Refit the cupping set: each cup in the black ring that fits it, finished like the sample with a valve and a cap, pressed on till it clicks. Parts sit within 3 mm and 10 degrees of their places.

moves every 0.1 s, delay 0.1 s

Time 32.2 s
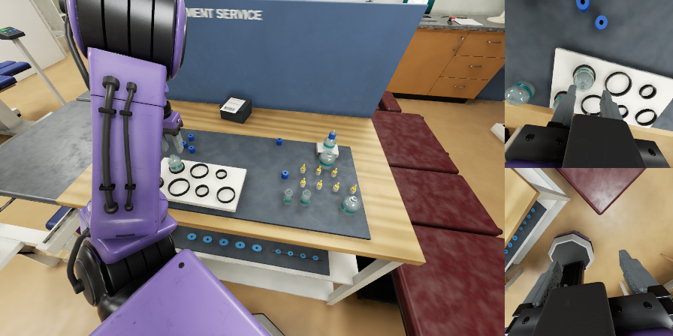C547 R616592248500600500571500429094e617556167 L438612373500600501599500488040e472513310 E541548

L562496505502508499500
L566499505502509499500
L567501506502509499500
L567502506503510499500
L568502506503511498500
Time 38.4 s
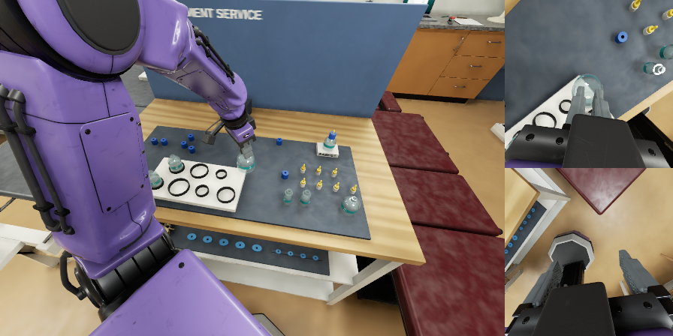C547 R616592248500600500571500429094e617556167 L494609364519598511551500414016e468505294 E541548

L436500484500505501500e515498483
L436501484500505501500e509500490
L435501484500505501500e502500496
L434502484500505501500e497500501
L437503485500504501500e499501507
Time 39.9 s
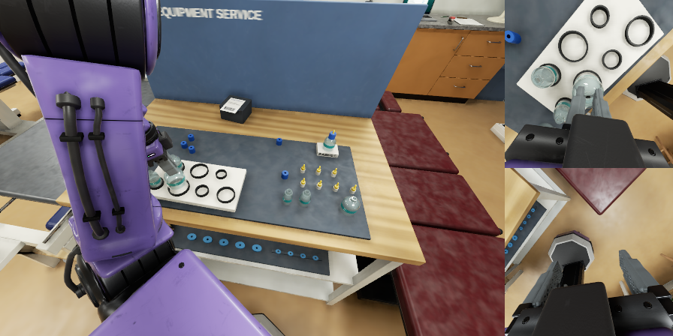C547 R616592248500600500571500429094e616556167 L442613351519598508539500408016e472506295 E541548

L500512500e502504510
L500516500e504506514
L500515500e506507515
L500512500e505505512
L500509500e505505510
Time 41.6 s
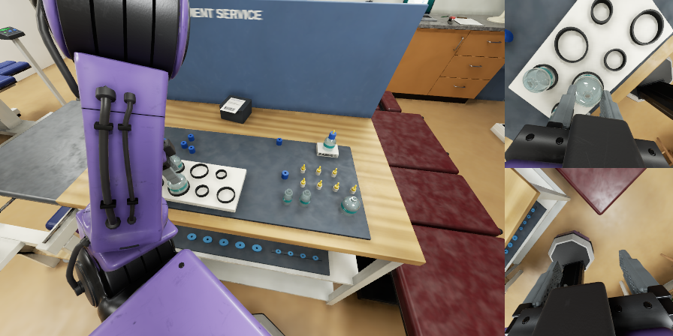C547 R616592248500600500571500429094e617556167 L442619350519598508539500408041e476509301 E541548

L489481502499492501500
L480488503499488502500
L473494504498484502500
L469498504498480503500
L469500504498478503500
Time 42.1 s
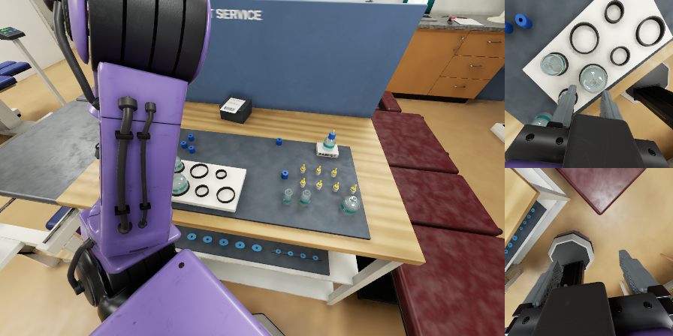C547 R616592248500600500571500429094e616556167 L436611352516598510551500414041e479510300 E541548

L470501504498477503500e499508518
L472501504498477503500
L472502504497477503500
L473502503497478503500
L473503503497478502500
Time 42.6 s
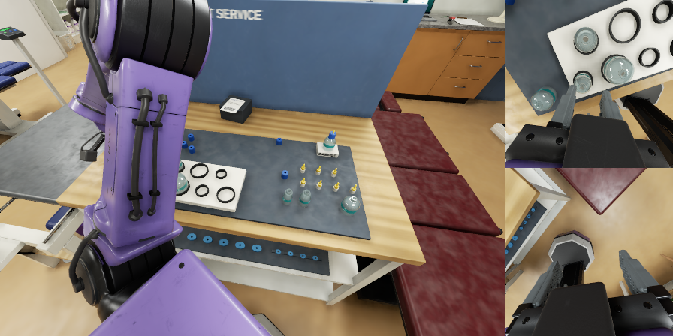C547 R616592248500600500571500429094e616556167 L422611353508599510578500438041e477513308 E541548

L474503503497477502500
L474503503497477502500e494511520
L474503503497477502500e491509517
L473503502497477502500
L472504502497478501500
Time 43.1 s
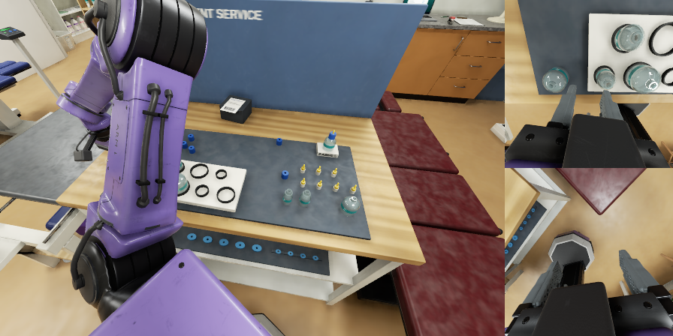C547 R616592248500600500571500429094e616556167 L410613355502600507595500469041e474517316 E541548

L471504503496478501500
L471506503496478500500
L471507503497480500500
L475508502498483500500
L481508502499488501500
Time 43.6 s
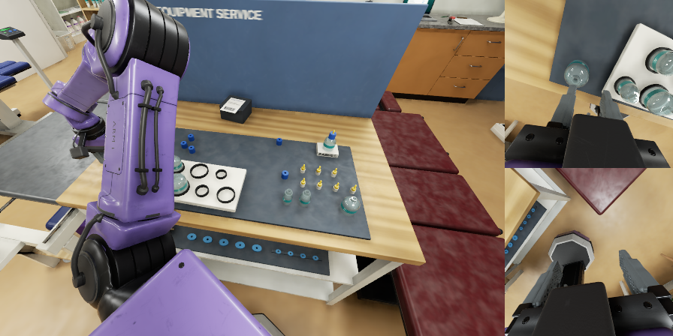C547 R616592248500600500571500429094e616556167 L397615356500600501600500504041e465522324 E541548

L489507501499492501500
L495504501
hold
hold
hold
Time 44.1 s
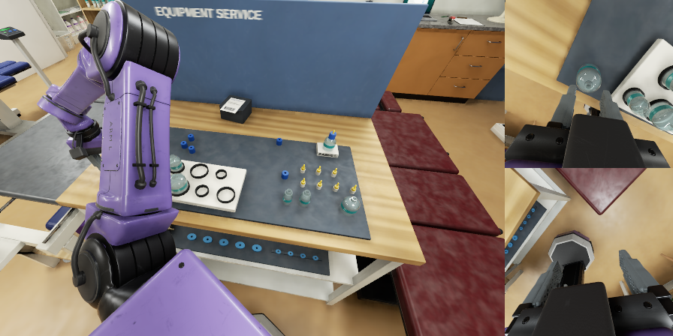C547 R616592248500600500571500429094e616556167 L392617356500600500599500516041e461525327 E541548

L500506500
L500513500
L500519500e496508507
L499520500e496509508
L500517500
L500513499
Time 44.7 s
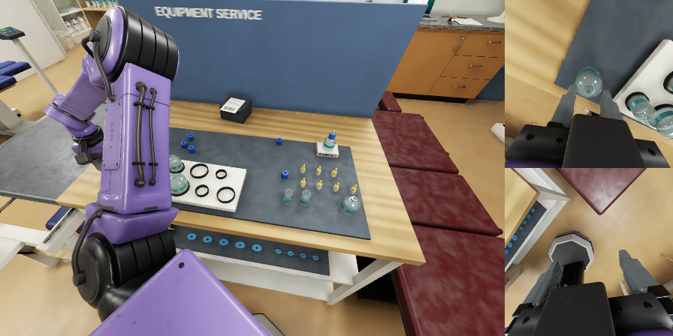C547 R616592248500600500571500429094e616556167 L392623356500600500599500516041e460527329 E541548

L500507499
hold
hold
hold
L500500500500500500469
hold
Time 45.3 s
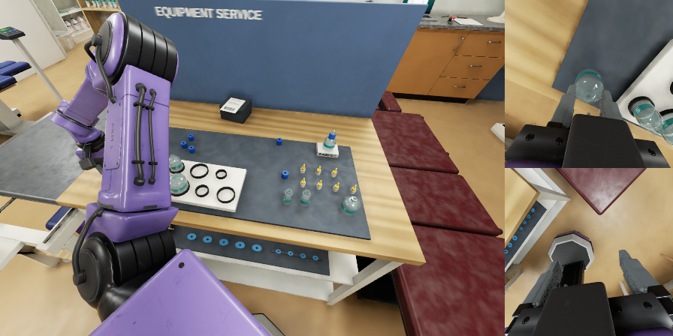C547 R616592248500600500571500429094e616556167 L392626356500600500599500516041e459528330 E541548

hold
hold
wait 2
L500496500
L500489500
L501478500
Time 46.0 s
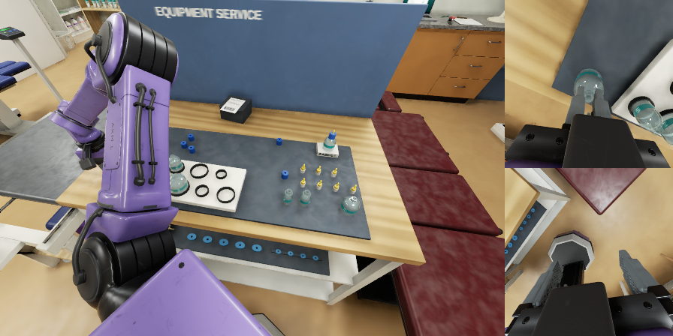C547 R616592248500600500571500429094e616556167 L392626356500600500599500516016e459528330 E541548

L502467500
L508457501500501500500e516486486
L518452503500502499500e523485482
L531454506e531486479
L542462507499502500500e536488477
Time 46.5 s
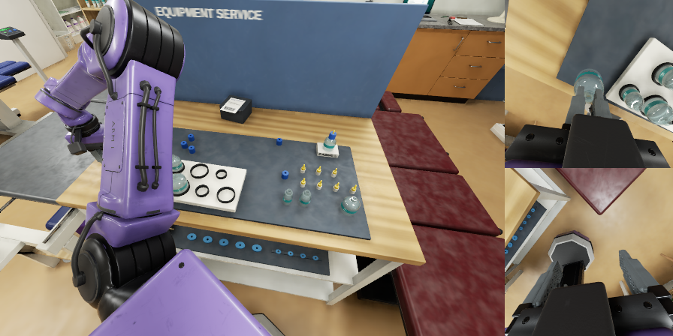C547 R616592248500600500571500429094e617556167 L394611357500600500599500515016e465522325 E541548

L551473509499503500500e539491477
L557483510e540495478
L560491511500503499500e539499478
L561496511500503499500e537502478
L561498511500504499500e534503478
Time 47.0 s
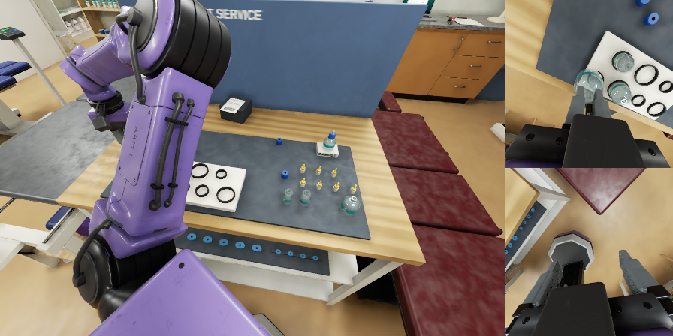C547 R616592248500600500571500429094e616556167 L417599361499600500599501511016e483519315 E541548

L561501511e531505479
L560506511500503499500e529507481
L558515510500503499500
L549524509
L537532507500502499500
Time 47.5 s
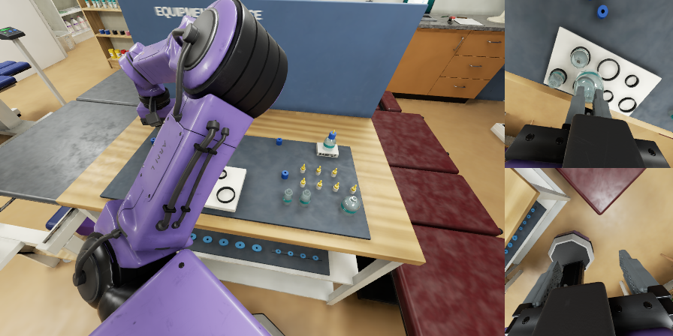C547 R616592248500600500571500429094e616556167 L444600366499600500600501506016e497522305 E541548

L523533505
L511529502e507511507
L504519501
L501509500
hold
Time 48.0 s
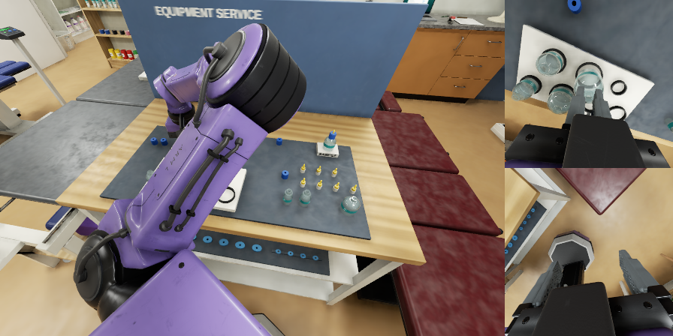C547 R616592248500600500571500429094e616556167 L454613368500600500600500504016e502526306 E541548

hold
hold
L499506500
L499512500
L499516499
L500516499
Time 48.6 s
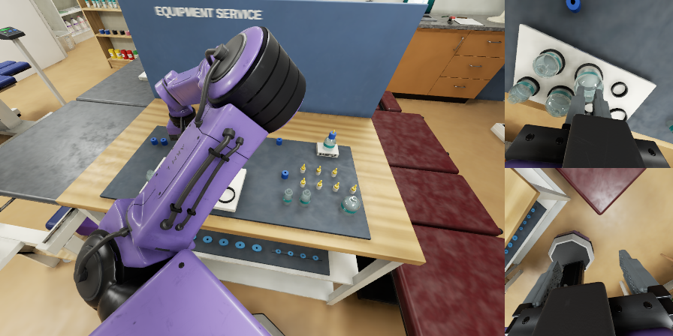C547 R616592248500600500571500429094e616556167 L454615368500600500600500504016e502527308 E541548

L500513500
L500509500
hold
hold
hold
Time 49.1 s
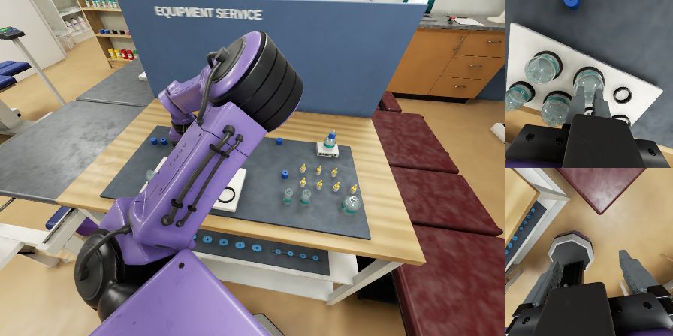C547 R616592248500600500571500429094e616556167 L454621368500600500600500504016e502528310 E541548

L500501500500500500524
hold
hold
hold
Le498497500
Le489488499
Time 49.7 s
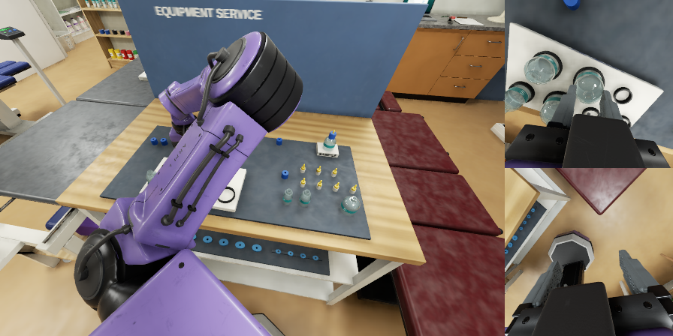C547 R616592248500600500571500429094e616556167 L454621368500600500600500504040e502528310 E541548

Le480481498
L499499500e474477497
L500492500e476478493
L500483500e484482489
L504477499500501500500
